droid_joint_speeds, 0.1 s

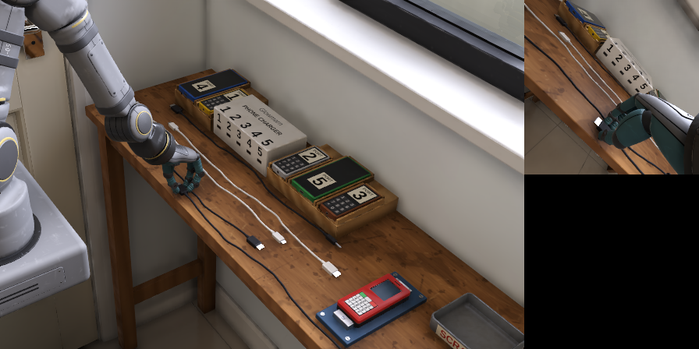R joints -38 25 -33 140 162 19 -148, 425 36 813, 0 0 -100, 100 -1 0, 11, tips 13 28 105, 18 52 105, 4 51 105. Torso joints 530. Base. Camera -150 -934 1689, 50 63 -60, 81 -59 5

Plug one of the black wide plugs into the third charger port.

[-0.06, -0.18, -0.06, 0.03, -0.02, -0.14, -0.04, 1.00, -0.001, -0.024, 0.008, 0.001, 0.019, 0.006, 0.001, 0.010, 0.001, 0.000, 0.000, 0.000, 0.00]
